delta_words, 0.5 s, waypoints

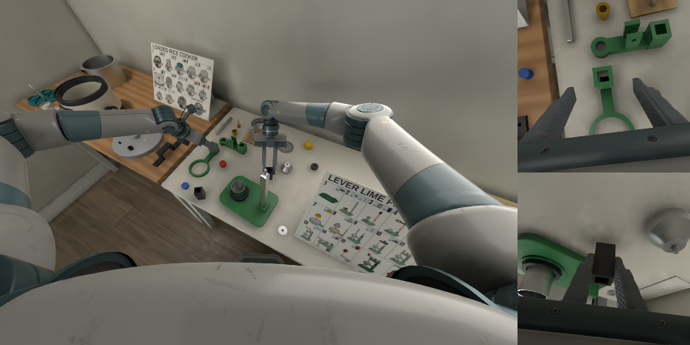R 47 651 415, -1 82 -57, 100 0 -3, 31. L -244 612 540, 23 89 39, 86 0 -51, 93. Base. Camera 706, 0 85 53, 100 0 0

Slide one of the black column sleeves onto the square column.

R left 9 up 204 near 48 cw 16 close 10 L right 0 B500500500
